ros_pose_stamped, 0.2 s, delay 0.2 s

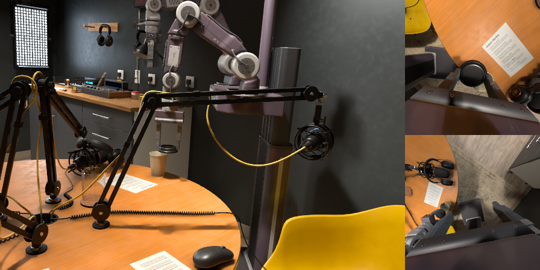R 441 -110 445, 0 0 -100, 0 -100 0, 110. L 340 168 138, 0 0 -100, 99 -11 0, 67. Camera 330 1584 497, -9 -97 -21, -99 7 7
right_pose: {position: {x: 0.4406, y: -0.1103, z: 0.4453}, orientation: {x: 1.000, y: 0.000, z: -0.001, w: 0.001}}
right_gripper: {position: 0.1100}
left_pose: {position: {x: 0.3401, y: 0.1685, z: 0.1380}, orientation: {x: -0.744, y: -0.668, z: -0.001, w: 0.001}}
left_gripper: {position: 0.0672}

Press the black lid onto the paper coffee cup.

right_pose: {position: {x: 0.4408, y: -0.1107, z: 0.4452}, orientation: {x: 1.000, y: 0.000, z: 0.000, w: 0.001}}
left_pose: {position: {x: 0.3744, y: 0.1229, z: 0.1343}, orientation: {x: -0.744, y: -0.668, z: -0.001, w: -0.001}}
left_gripper: {position: 0.0633}
